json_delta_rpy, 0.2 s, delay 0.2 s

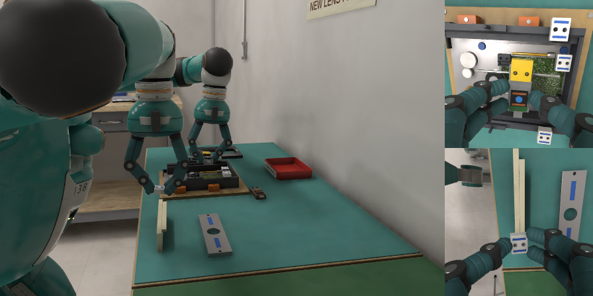R 322 -188 108, 0 -1 -100, 100 8 0, 14, tips 0 -15 145, 12 16 147, -12 16 147. L 423 98 74, -11 0 -99, 99 7 -11, 19, tips 0 19 145, 12 -17 146, -12 -18 146. Base. Camera 372 -767 324, 10 96 -26, 99 -10 0

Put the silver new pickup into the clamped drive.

{"right": {"grip": 0.00}, "left": {"position": {"x": 0.1, "y": 0.3, "z": -8.3}, "grip": 0.03}}
